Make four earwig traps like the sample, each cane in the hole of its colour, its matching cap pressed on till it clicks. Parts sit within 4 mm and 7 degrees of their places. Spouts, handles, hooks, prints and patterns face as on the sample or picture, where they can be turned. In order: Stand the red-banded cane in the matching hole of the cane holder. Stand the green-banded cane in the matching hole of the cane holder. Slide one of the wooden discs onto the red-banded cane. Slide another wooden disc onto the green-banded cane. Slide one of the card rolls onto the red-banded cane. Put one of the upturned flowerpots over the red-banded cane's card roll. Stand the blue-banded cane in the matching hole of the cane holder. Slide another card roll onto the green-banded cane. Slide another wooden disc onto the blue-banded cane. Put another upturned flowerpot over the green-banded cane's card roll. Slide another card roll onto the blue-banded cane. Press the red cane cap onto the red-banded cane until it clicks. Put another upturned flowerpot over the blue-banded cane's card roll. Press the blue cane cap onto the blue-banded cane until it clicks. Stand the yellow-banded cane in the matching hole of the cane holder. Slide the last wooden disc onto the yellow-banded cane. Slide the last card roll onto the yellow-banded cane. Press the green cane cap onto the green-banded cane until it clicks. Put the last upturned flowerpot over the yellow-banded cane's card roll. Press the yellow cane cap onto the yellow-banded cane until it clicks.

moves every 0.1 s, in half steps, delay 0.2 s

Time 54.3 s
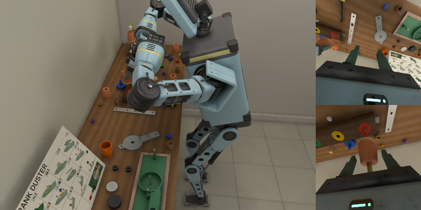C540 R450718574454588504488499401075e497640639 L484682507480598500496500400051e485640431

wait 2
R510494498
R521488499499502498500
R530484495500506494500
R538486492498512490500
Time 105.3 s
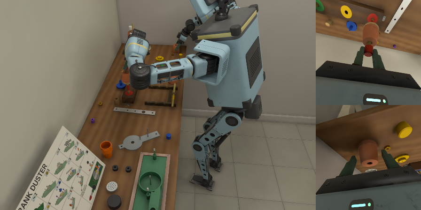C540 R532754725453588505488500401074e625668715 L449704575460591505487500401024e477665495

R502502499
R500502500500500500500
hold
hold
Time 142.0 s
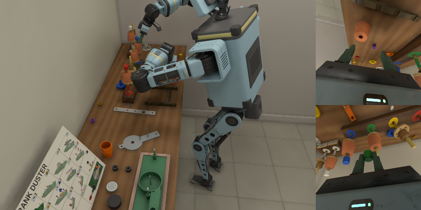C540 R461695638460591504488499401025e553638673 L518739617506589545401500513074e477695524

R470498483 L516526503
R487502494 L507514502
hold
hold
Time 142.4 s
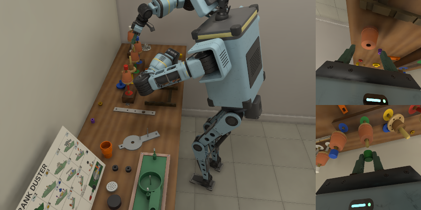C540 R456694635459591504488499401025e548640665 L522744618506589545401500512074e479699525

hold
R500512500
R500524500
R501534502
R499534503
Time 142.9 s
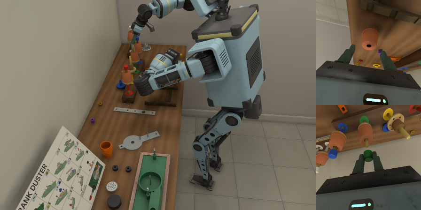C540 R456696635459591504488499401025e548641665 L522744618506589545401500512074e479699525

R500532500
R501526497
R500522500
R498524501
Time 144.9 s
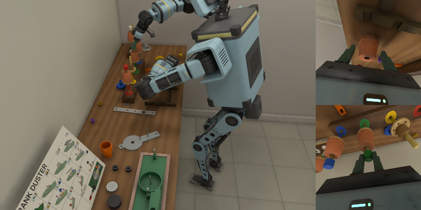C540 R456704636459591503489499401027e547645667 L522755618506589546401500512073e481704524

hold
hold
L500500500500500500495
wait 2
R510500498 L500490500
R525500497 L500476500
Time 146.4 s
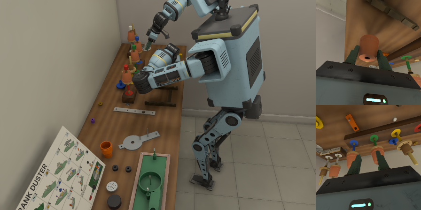C540 R482711645455589504488498401044e565638688 L514731617494589546401500486052e477693525

R568536575500500504500e574516562 L439432491498464501500
R568536575500500504500e576516555 L436436489498462501500
R568534575502500506500e581520553 L435436490500462500500
R570536574502500506500e584528548 L434438488500464500500
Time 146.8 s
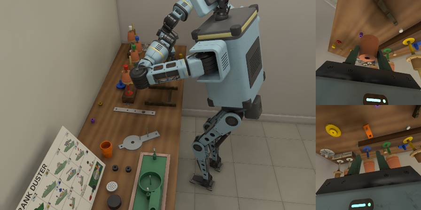C540 R497718661452587504489498401044e581641701 L501716615482589542408500460052e474685525

R570538574500500504500e591534545 L434438488501464502500
R569538572500500504500e599550542 L432438489501464502500
R571544570501500504500e601562537 L429444488500464500500
R570544568502500506500e607566529 L427442487500464500500
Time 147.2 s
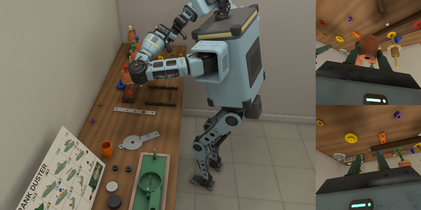C540 R512726677448585504489498401044e601649711 L486703612471589536423500437052e473677524

R568548569500500506500 L426446485500462500500
R567550565e600552506 L429446486500462500500e498462507
R565556559501502504500e589548499 L429454486498466501500e499448498
R561562554501502504500e574538494 L429462486498468501500e500450496
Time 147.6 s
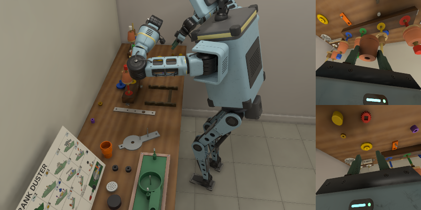C540 R527736691445583505489498401044e623661715 L471691610463589526443500418052e472670525

R550562543e551526494 L434474488500474500500e501470497
R535552532501500502500e532520495 L443480489501482502500
R522540520e520518497 L457492493501490502500
R512526510e512516498 L470496494
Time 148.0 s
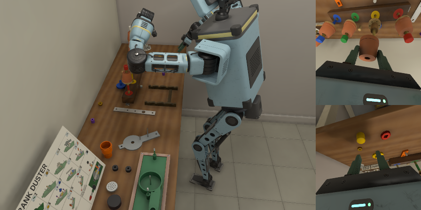C540 R538750701443582506488499401044e635668714 L455684607458589518461500408052e472662524

R504512505 L486498497500498500500
L496500500
R500500500
hold
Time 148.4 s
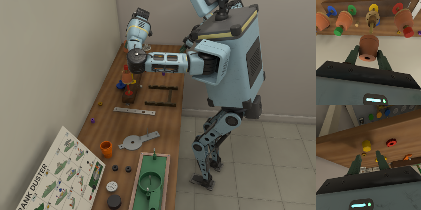C540 R539752702443582506488499401044e636670714 L453684606458589517462500408052e472662524

L502502499
L504510499501500502500
L505520496
L505538496
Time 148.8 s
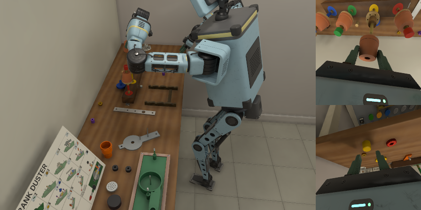C540 R539752702443582506488499401044e636670714 L453685606457589517462500408052e472663523

L504556499
L502568499
L500570500
L500562500
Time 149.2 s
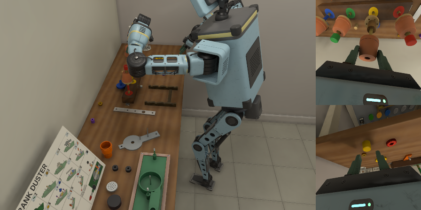C540 R539752702443582506488499401044e636670714 L454696606457589517462499407052e472669521

R500502500 L502552499
R500510500 L502542499e502514493
R500518500 L500536500
R502528499 L500538500
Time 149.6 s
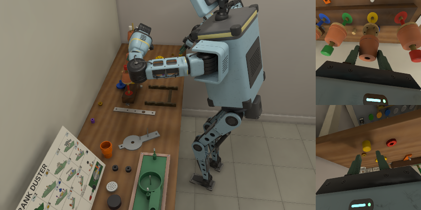C540 R539753702443582506488499401044e636670714 L454708606457589517462500407052e472674520

R502534499 L500544500
R500532500 L500538500
R500522500 L500526500
L500512500
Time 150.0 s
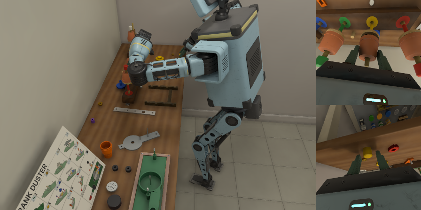C540 R539760702443582506488499401044e634673714 L454717606457589517462500407052e473678519

R500502500
hold
R500500500500500500460 L500502500500500500522
R500500500500500500460
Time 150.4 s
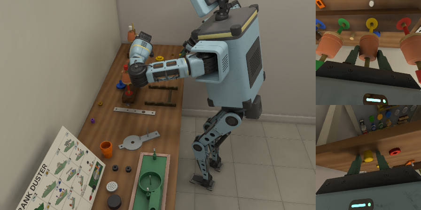C540 R539760702443582506488499401044e633673714 L454718606457589517462500407052e473679519

R500500500500500500460
hold
L500498500
hold
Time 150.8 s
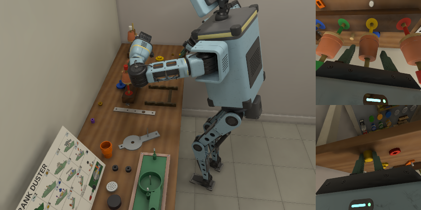C540 R539760702443582506488499401025e633673714 L454718606457589517462500407074e473679519

hold
hold
R500488500 L509494497
R497474499 L520486491
R493456492500498500500 L537480478499502496500
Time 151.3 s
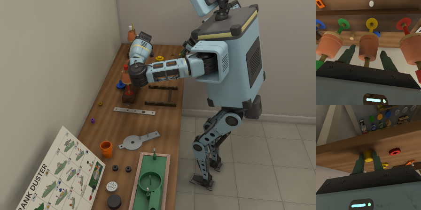C540 R539760702443582506488499401025e634673714 L454717606457589517462500407074e473679519

R486444484500496500500 L551480464497502491500
R466436466500494500500e481476505 L560488444494504485500e504486458
R449438448500492500500e456476508 L563502423491504480500
R438442436500488500500e439478508 L559522412490506478500
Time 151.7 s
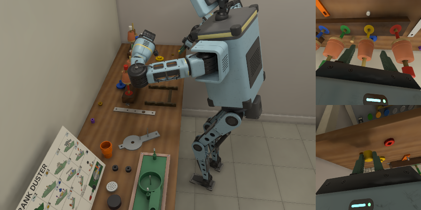C540 R534747697442582504491499400025e633669714 L466714596464592516460500408074e473677513

R431446429500488500500e423478505 L552536410490506478500
R430450426500488500500 L543536420491504480500
R430452426500488500500 L534532436492504484500
R430454426500488500500 L525522457494502489500
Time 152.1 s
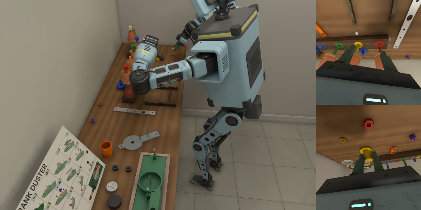C540 R520735681442582499500499400025e618664715 L476720578478597510457500410074e477678497

R430456426498488501500e408474483 L516512473498502494500
R430456426498486501500 L508504488
R430454426500486500500
R431456423500488500500
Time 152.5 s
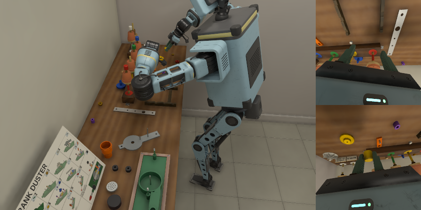C540 R506727668443582494508499400025e599659712 L479722573482598509455500410074e480678491

R431454423500488500500e416472463
R434454424500488500500e420468457
R433452422501488502500e425472453 L499500498
R433450422499488503500e430474449
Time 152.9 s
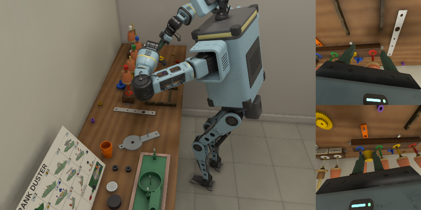C540 R492718651444582489518499402025e581654704 L479723573482598509455500410074e479679491

R436454424498488501500
R436452424500488500500
R437450423500488500500
R437448421501488502500e442482434
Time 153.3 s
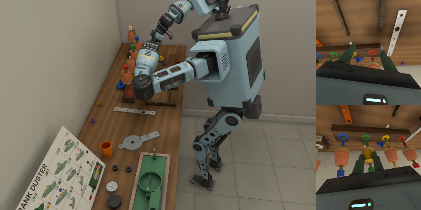C540 R476706633445582483527498404025e566649693 L479722573482598509455500410074e480678491

R437452423501488502500e444482429
R437456421500488500500e444490423
R439462422500488500500e447498421
R447474430501492502500e456504427
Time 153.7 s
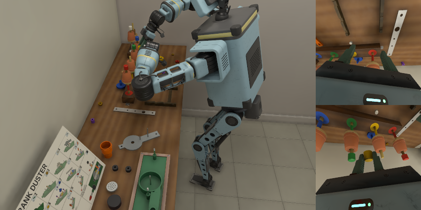C540 R462696616447582478536498407025e553646677 L479722573482598509455500410074e480678491

R453486443499494503500e466508436
R466498461
R480504475
R492504490
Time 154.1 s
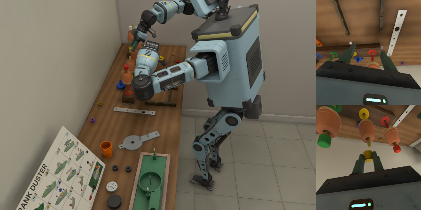C540 R453693605447581476539498408025e545647664 L479722573482598509455500410074e480678491

R497500497
hold
hold
R500514500
R501526502502500499500
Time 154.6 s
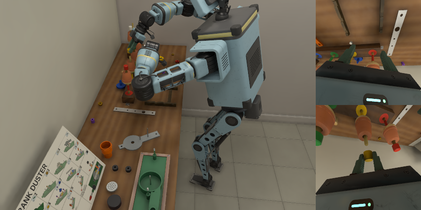C540 R452694604447581476539499408025e544648662 L479722573482598509455500410074e480678491

R501536502
R500536500
R500532500
R500526500
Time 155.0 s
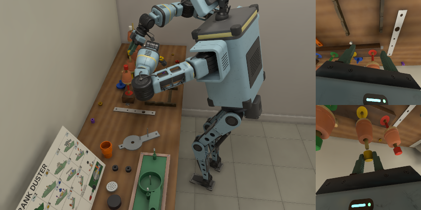C540 R452699604447582477539499408025e544651662 L479722573482598509455500410074e480678491

R498524501
R497524499
R497530499
R497538499e495512493
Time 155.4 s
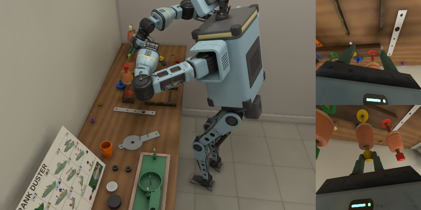C540 R452704604446581476539499408025e544654662 L479722573482598509455500410074e480678491

R498544501
R496544500
R498546501
R498544501
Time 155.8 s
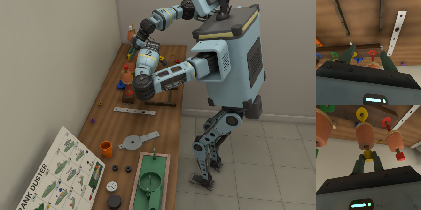C540 R452704604445580476539499408025e544653662 L480722573482598509455500410074e480678491

R501532502
R503518501
R503510501
R503502501502500495519
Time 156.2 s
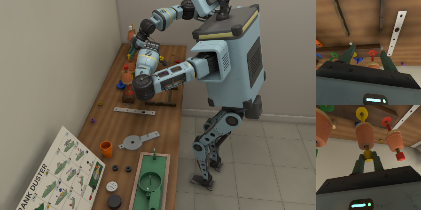C540 R452704604445580476539499408025e544653663 L480723573482598509455500410074e480678491

hold
R500496500
hold
hold
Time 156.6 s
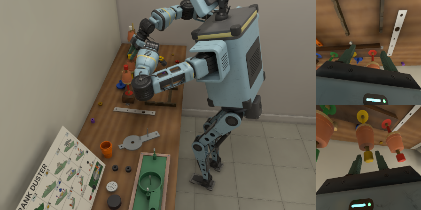C540 R452704604447582477539499408044e543653662 L479722573482598509455500410074e480678491

hold
hold
hold
R505492502
R510480505499502498500
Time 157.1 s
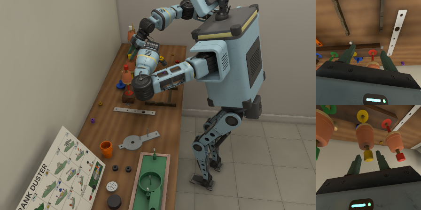C540 R452704604447582477539499408044e544653662 L479722573482598509455500410074e480678491

R516474509502508493500
R523476511504514488500
R536476517506518483500
R548478521507522478500e511458500
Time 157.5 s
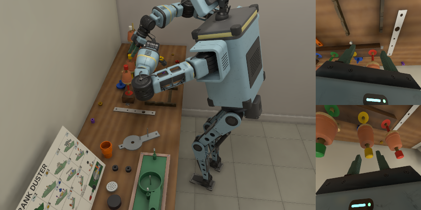C540 R456699606450584481534499406044e545649663 L479722573482598509455500410074e480678491

R556482524506526476500e514458503
R561486527504528477500e514464508
R565488525504526475500e514470510
R563494521504524475500
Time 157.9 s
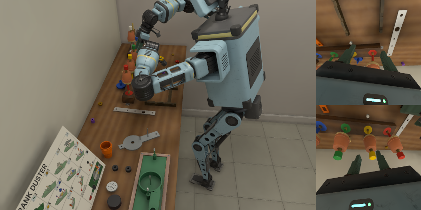C540 R467695611462592492516498401044e548640664 L479722573482598509455500410074e480678491

R554492519502522478500
R544496516500518483500
R533496509500512487500
R522496507500506494500
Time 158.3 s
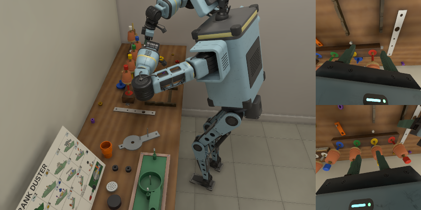C540 R479693615476597499500499400044e550636666 L479722573482598509455500410074e480678491

R512498504
R505498502499502498500
hold
R497500499500500500500
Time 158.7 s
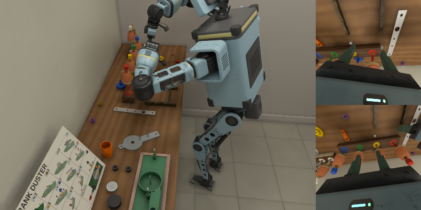C540 R482693616479598499497498400044e551636668 L479722573482598509455500410074e480678491

hold
hold
hold
hold
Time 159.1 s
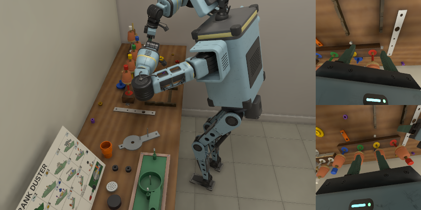C540 R482692616479598499497498400044e551636668 L479722573482598509455500410074e480678491

hold
hold
hold
hold
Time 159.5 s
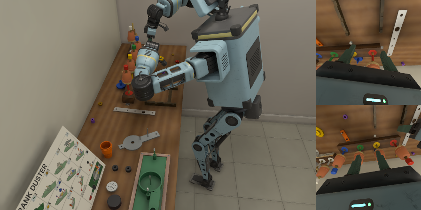C540 R482693616479598499497498400044e551636668 L479722573482598509455500410074e480678491

hold
hold
hold
hold
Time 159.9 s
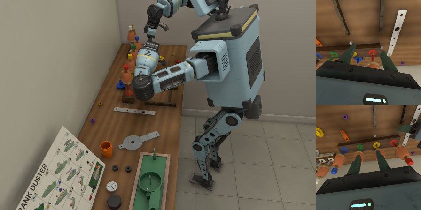C540 R482693616479598499497498400044e551636668 L479722573482598509455500410074e480678491

done
